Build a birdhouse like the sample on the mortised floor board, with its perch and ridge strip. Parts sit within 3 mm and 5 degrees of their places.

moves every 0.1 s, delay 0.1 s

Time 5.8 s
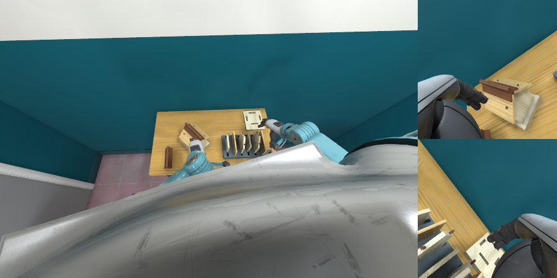C564 R570659335500600500471500596096t515488623i521606624m504606625e607589250 L489647304500600500529500404096t515512623i521394624m504394625e439607235

hold
Le495498506
Le488496517
L500500500e483493524
Le483491526
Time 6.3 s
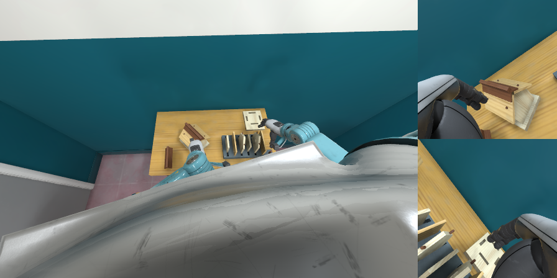C564 R570659335500600500470500596096t515488623i521606624m504606625e607589250 L490647304500600500529500404096t515512623i521394624m504394625e435606241

Le485490526
hold
hold
Le498498503
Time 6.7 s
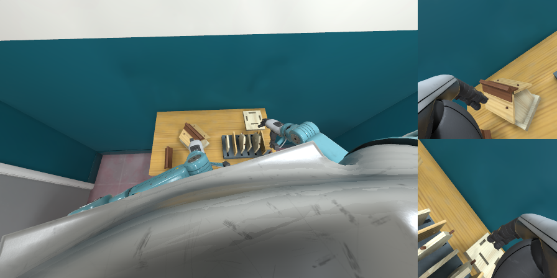C564 R570659335500600500471500596096t515488623i521606624m504606625e607589250 L489647304500600500529500404096t515512623i521394624m504394625e431603247

hold
hold
hold
B501497499
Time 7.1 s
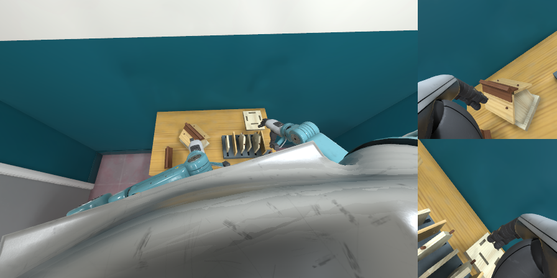C564 R570660335500600500470500596096t515488623i521606624m504606625e607589250 L489647304500600500529500404096t515512623i521394624m504394625e430603248

B505488495
B510475489
B515462484
B519452480
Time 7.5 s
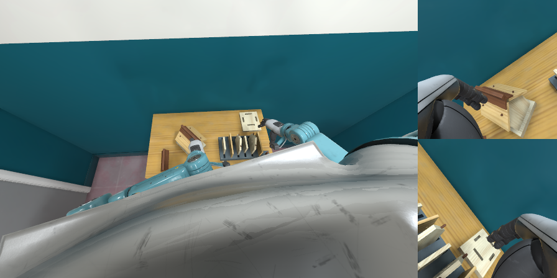C563 R570659335500600500471500596096t515488623i521606624m504606625e607589250 L490647304500600500529500404096t515512623i521394624m504394625e430603247

B521447478
B521447478
B519451480
B516460484
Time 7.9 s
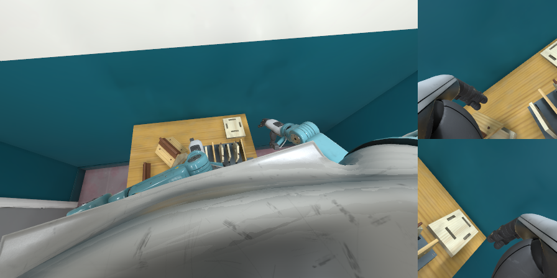C564 R570660334500600500470500596096t515488623i521606624m504606625e607589249 L489647304500600500529500404096t515512623i521394624m504394625e430603248

B511472488
B505486494
hold
hold
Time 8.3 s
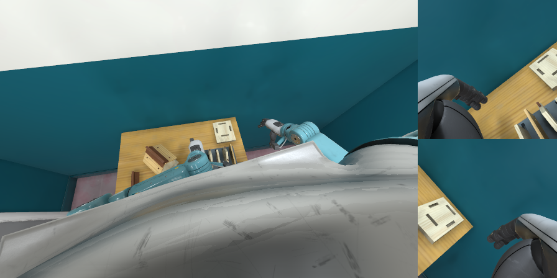C564 R570660334500600500470500596096t515488623i521606624m504606625e607589249 L489647304500600500529500404096t515512623i521394624m504394625e430603248

L498500499
hold
hold
hold
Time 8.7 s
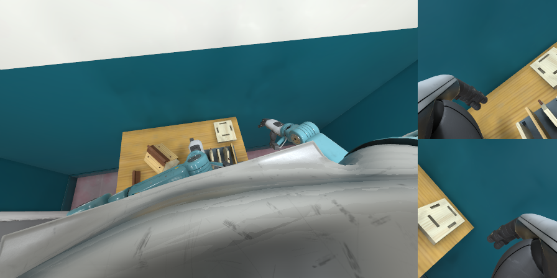C564 R570660335500600500470500596096t515488623i521606624m504606625e607589249 L489647304500600500529500404096t515512623i521394624m504394625e430603248

hold
hold
hold
R500500500 L500500500
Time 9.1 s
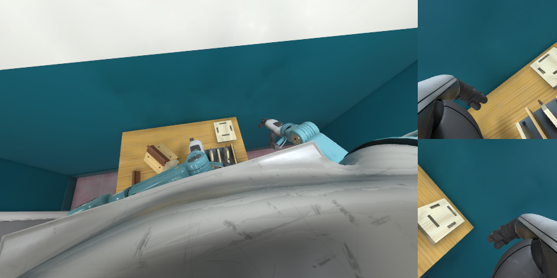C564 R570659335500600500470500596096t515488623i521606624m504606625e607589250 L489647304500600500529500404096t515512623i521394624m504394625e430603248

R496497499500498500500t500506501i500494501m500494500 L495498499500503500500t500494501i500506501m500506500
R491493497500494500500t500511501i500489501m500488500 L489495498500506500500t500489501i500511501m500512500
R484488496500490500500t500511501i500488501m500488500 L479490497500510500500t500489501i500512501m500512500
R477483495500486500500t500512500i500488500m500488500 L471486495500514500500t500488500i500512500m500512500
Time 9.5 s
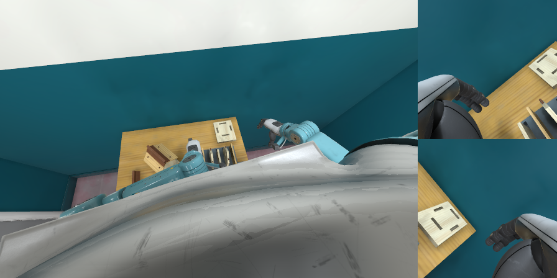C564 R566657334500600500463500593082t515498624i521595626m504596625e609587251 L485645303500600500522500402083t515502624i521405626m504404625e424602247

R469478493500481500500t500512500i500489500m500488500 L462482494500519500500t500488500i500511500m500512500
R464473491500478500500t500512500i500489500m500488500 L455480493500523500500t500488500i500511500m500512500e435472492
R460470490499475500500t500512500i500489500m500488500 L450477492500525500500t500488500i500511500m500512500e430461489
R458469489499474501500t500511500i500489500m500488500 L448476491499526500500t500489500i500511500m500511500e432452484
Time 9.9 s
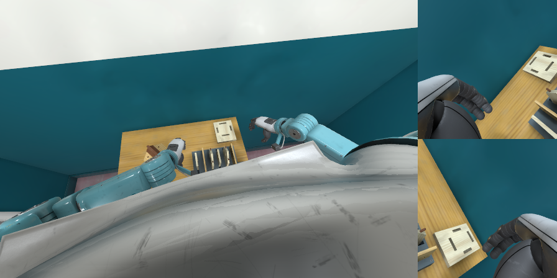C564 R552646330501600500437500578054t515512624i521581626m504581625e615582260 L467637300500600501490500400054t515488625i521419626m504419625e398591243

R458469489500474501500t500510500i500488500m500488500 L448475491499527500500t500499500i500501500m500501500e437444479
R458469489500474501500t500509500i500488500m500488500 L448475490499528500500t500494499i500504499m500502499e444438475
R458468490499473500500t500510500i500494500m500495500 L448475490499527500500t500498500i500503500m500503500e453436472
R458468490499473500500t500499500m500499500 L448476491499527499500t500496500
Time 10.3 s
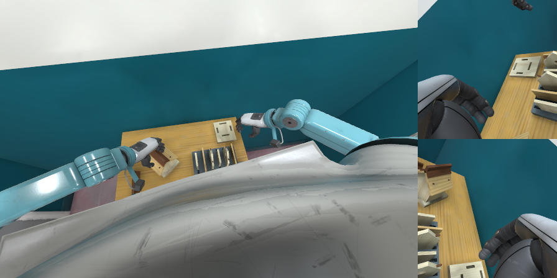C564 R537635326500600501415500553031t515522625i521568626m504568626e615579270 L448628296499600500457500410044t515482624i521425625m504423625e380573236

R460470490500475501500t500503499i500495499m500497499 L450476492499525499500t500496500i500503500m500502500
R461471491500476501500t500502500i500498500m500497500 L452477493500524499500t500499500i500501500m500501500
R464473491499478500500t500504499i500498499m500499499 L453478493500523500500i500499500
R465474491499478500500t501509498i500495498m500498499 L453479494500523500500i500499500
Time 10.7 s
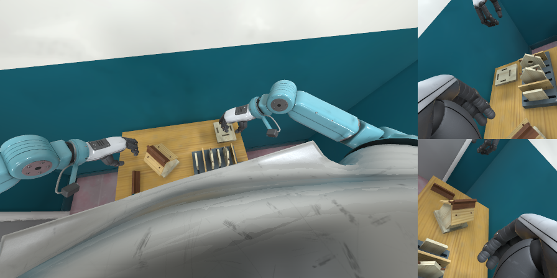C564 R518621322500600500401500516023t515526624i521564625m504565625e605582287 L426617292499600500425500434037t515479624i521427625m504427625e367547222

R467476492499480501500t500499500i500501500m500501500 L453479493499524500500
R471478494500482501500t500503500i500498500m500498500 L452478492499525499500
R477482495500486500500t500507498i500496499m500497499 L454478492499524499500
R484487496500490500500t501513497i500492498m500495499 L461480494500521500500
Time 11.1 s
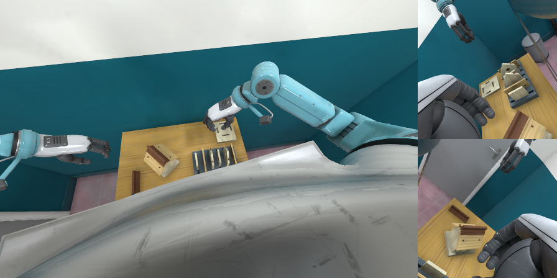C564 R506612319500600500401500490016t516531623i521561624m504564624e593584298 L406608289500600501407500462038t515480624i521427625m504427625e367541216

R490493497499494500500t500497501i500504501m500502501 L469485495499517500500
L478490497499512500500
R499499500500499500500m500503501 L486494498499507500500
hold
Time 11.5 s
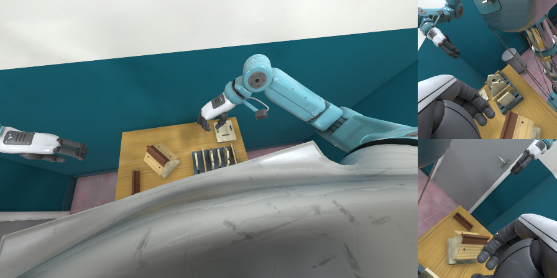C564 R504610318500600500401500484019t516531624i521564625m504565625e590585301 L397603287500600501402501479038t515480624i521427625m504427625e367540217

hold
hold
hold
R500503500 L500503500
R500508500e501507500 L500507500e500509500
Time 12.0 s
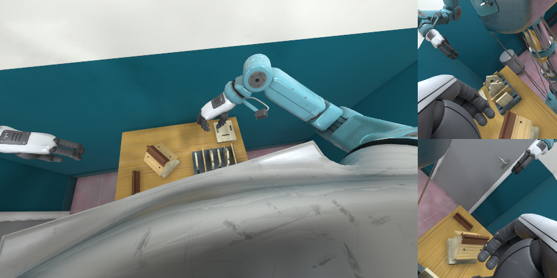C564 R504610318500600500401500484021t515529624i521565625m504565625e590585301 L396603287500600500402500480038t515480624i521427625m504427625e367540217

R500513500e502511501 L499513500e500517500
R500517500e503515503 L500518500e500522500
R500521501e503517502 L500522500e500524500
R500527500e503519501 L500526500e500527500
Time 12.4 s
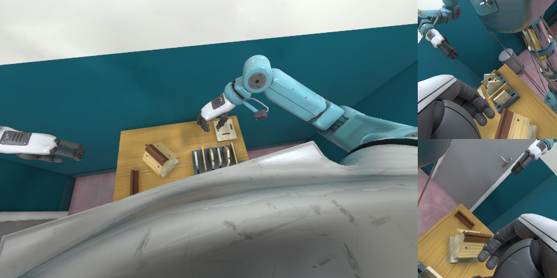C564 R504611318500600500401500484021t515529624i521565625m504565625e591584301 L396603287500600500402500480038t515480624i521427625m504427625e367542217

R500526500e503519500 L500526500e500526500
R500521500e502519501 L500522500e500523500
R500520500e502519502 L500520500e500522500
R500521500e502519502 L500520500e500523500
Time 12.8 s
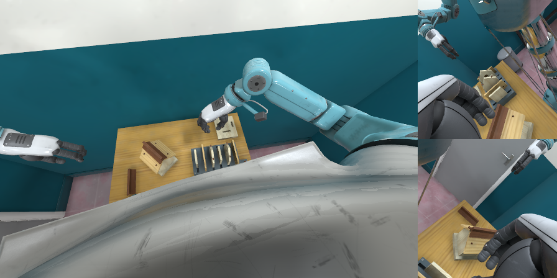C564 R504612317500600500401500484021t515529624i521565625m504565625e592583301 L396604287500600500402500480038t515480624i521427625m504427625e367543216

R500520500e501519502 L500520500e500523500
R500521500e501519501 L500521500e500522501
R500521500e501519501 L500521500e500521501
R500520500e501519502 L500520500e500521501
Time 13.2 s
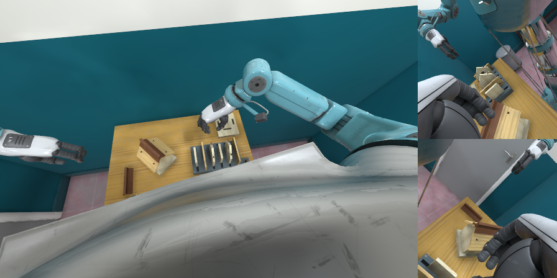C564 R504612317500600500401500484021t515529624i521565625m504565625e592581301 L396605286500600500402500480038t515480624i521427625m504427625e367543216

R500519500e501519503 L500519500e500521500
R500520500e501520502 L500520500e500522500
R500521500e501520502 L500521500e500522501
R500522500e502520502 L500522500e500522501
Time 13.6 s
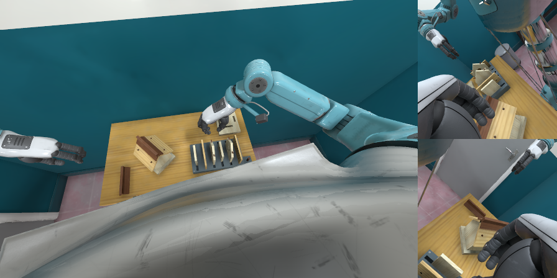C564 R504612316500600500401500484021t515529624i521565625m504565625e593581301 L396604285500600500402500480038t515480624i521427625m504427625e367543215

R500522500e502520502 L500521500e500522501
R500520500e501520502 L500521500e500522500
R500520500e501519502 L500521500e499521500
R500520500e501519503 L500520500e499521501
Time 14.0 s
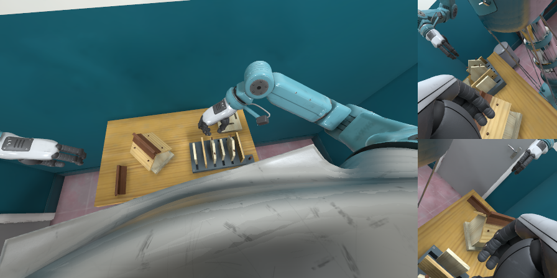C564 R505612314500600500401500484021t515529624i521565625m504565625e594581301 L397605284500600500402500480038t515480624i521427625m504427625e368545213

R500521500e502520503 L500520500e499521500
R500520500e502520504 L500520500e499522500
R500518500e501519505 L500518500e499521500
R500513500e501516505 L500513500e499518499
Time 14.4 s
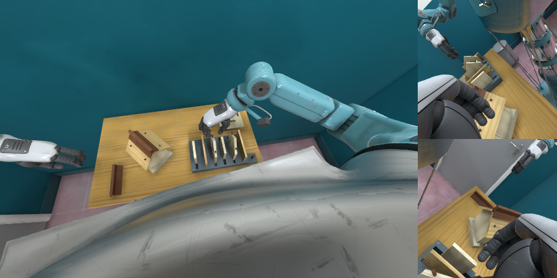C564 R505611313500600500401500484021t515529624i521565625m504565625e595579300 L397604282500600500402500480038t515480624i521427625m504427625e368543212

R500507500e501508504 L500507499e500511499
hold
hold
hold
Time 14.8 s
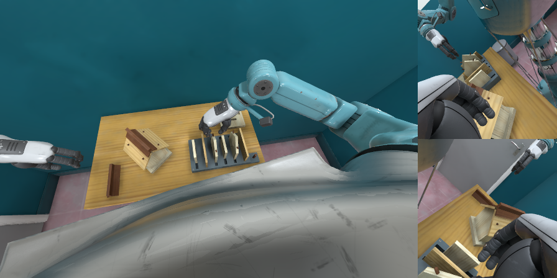C564 R505610312500600500401500484021t515529624i521565625m504565625e596579301 L398602281500600500402500480038t515480624i521427625m504427625e368544211

hold
hold
R500507499
R500515499
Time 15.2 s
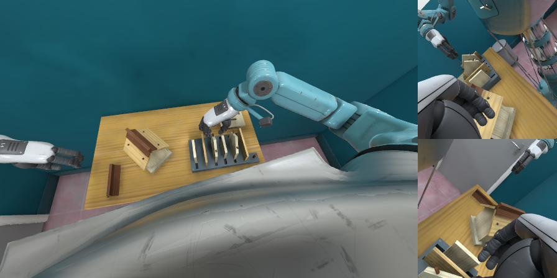C564 R505610312500600500401500484021t515529624i521565625m504565625e596579301 L398602281500600500402500480038t515480624i521427625m504427625e368544211

R501525498
R501531498500501501500
R501533499
R500531500500500500500
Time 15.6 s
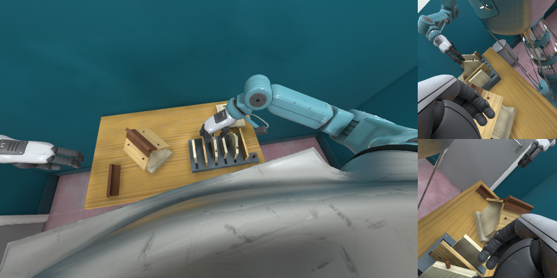C564 R506621311500600500401500485021t515529624i521565625m504565625e597582298 L398602281500600500402500480038t515480624i521427625m504427625e368544211

R499524500
R500516500
R500508500
hold
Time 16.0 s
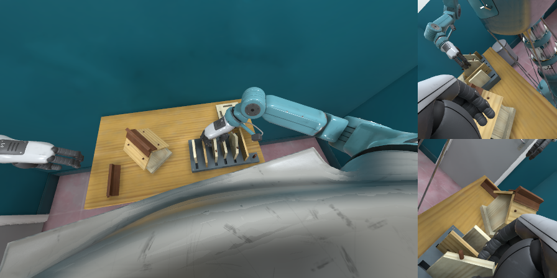C564 R506630312500600500401500484021t515529624i521565625m504565625e596585295 L398602281500600500402500480038t515480624i521427625m504427625e368544211

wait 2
Rt500505500i500495500m500495500
R500501500
Ri500495500m500495500
Rt500504500i500495500m500495500
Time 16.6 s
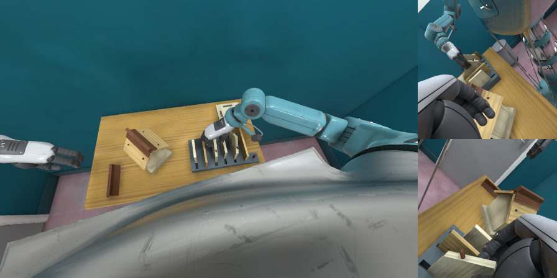C564 R506630311500600500401500484013t516533624i521561625m504561625e596585294 L398602281500600500402500480038t515480624i521427625m504427625e368544211

Ri500495500m500495500
R500499500t500504500i500495500m500495500
R500495500t499500500i500498500m500499500
R501489500t500506498i500497498m500499499
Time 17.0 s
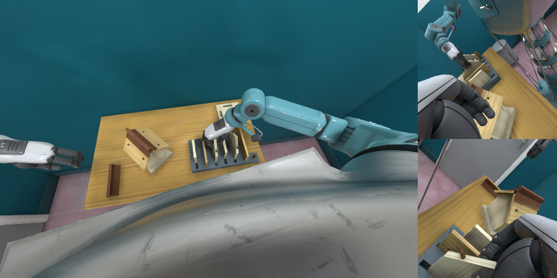C564 R506630311500600500401500484008t516534625i521557626m504557626e596585294 L398602281500600500402500480038t515480624i521427625m504427625e368544211

R501478500t501513496i499493497m500497498
R500467500t502517494i499491496m500495497
R500457501t501515495
R501454502500502501500t501515495i500490497m500494498
